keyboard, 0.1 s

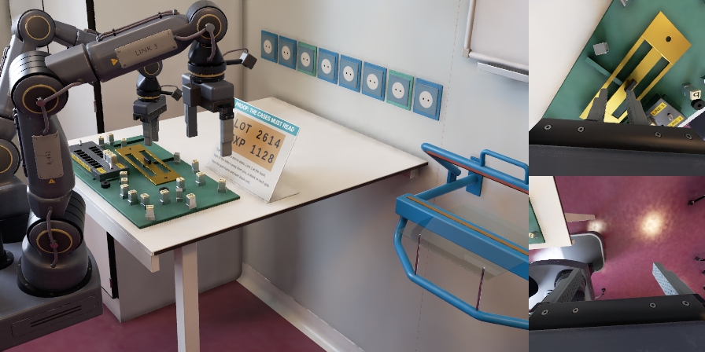R -100 481 1240, 0 100 0, 60 0 -80, 110. L -315 730 1881, 0 100 0, -35 0 -94, 28. Base. Camera 818, 1 41 91, 100 -1 0

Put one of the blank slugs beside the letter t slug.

L> d19 f5 w2 q5
